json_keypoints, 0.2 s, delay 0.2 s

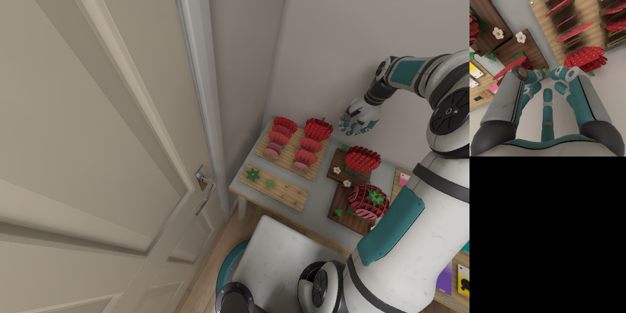R 634 59 219, 0 -1 -100, 99 13 0, 26, tips 0 -21 147, 20 -7 147, 12 17 147, -12 17 146, -19 -6 147. Base. Camera 1 219 831, 44 24 -87, 48 -88 0
{"arm": {"points": [633.6, 59.8, 338.8, 611.1, 56.1, 218.8, 656.4, 61.9, 218.8], "thumb": [0.0, -20.8, 146.7], "index": [19.6, -6.6, 147.1], "middle": [12.2, 17.0, 147.0], "ring": [-12.2, 16.7, 146.2], "little": [-19.0, -6.2, 146.9]}, "base": [0.0, 0.0, 0.000]}

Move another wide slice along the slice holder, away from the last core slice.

{"arm": {"points": [671.5, 142.9, 319.4, 648.3, 142.2, 199.4, 694.5, 142.3, 199.4], "thumb": [0.0, -20.2, 146.3], "index": [19.2, -5.9, 147.1], "middle": [11.5, 17.7, 147.2], "ring": [-12.3, 16.9, 146.1], "little": [-18.9, -6.2, 147.0]}}
